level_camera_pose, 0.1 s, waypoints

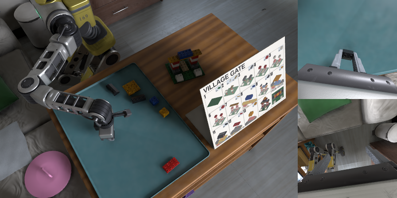R -896 848 1129, 0 100 0, -55 0 83, 110. L -191 906 371, 0 100 0, 8 0 -100, 31. Base. Camera 1735, -4 86 51, 100 4 0
R276712532500600500445500583110 L452727343500600500508500400031 B500500500

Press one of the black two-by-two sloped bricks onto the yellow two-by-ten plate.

L463721356500600500506500400021
